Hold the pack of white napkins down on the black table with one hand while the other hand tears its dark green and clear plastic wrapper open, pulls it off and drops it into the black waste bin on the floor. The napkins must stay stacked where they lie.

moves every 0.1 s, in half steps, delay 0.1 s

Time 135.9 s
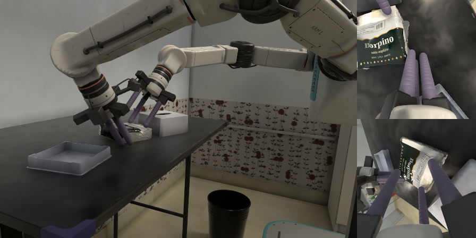C511 R465539441457576452460532586071e566479537 L467549416535584541575501434014e534461367

hold
L497470492497486494500
L495440488497472488500
L495438492499466488500
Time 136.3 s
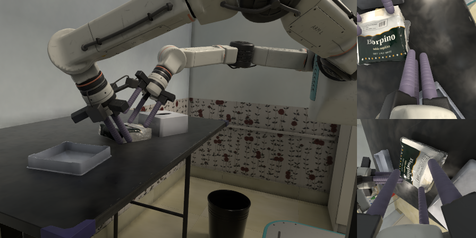C511 R465539441457576452460532586071e566478537 L466543415534583544581497442014e536460366

R504502500 L498460496499466486500e510490495
R504506500 L494474501499466486500
R502510500 L488480503499468486500
R504510500 L484482504499468486500
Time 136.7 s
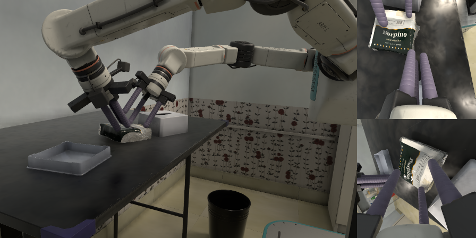C511 R465540441457576452460532586071e566479537 L464536414531580551593487465014e538458364

L481486506499466488500
L477486508499466488500
R502508500 L477486508499466486500
L475488511499466486500
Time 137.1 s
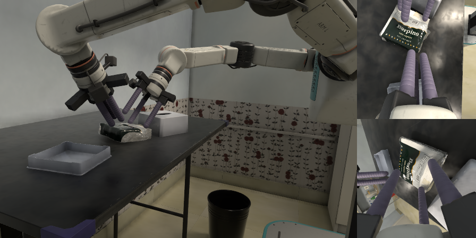C511 R465540441457576452460532586071e566479537 L459534416525578557597477490014e537459365

L475490511499466488500
L475490511499468488500
L475492511499468488500
L477494510499466488500
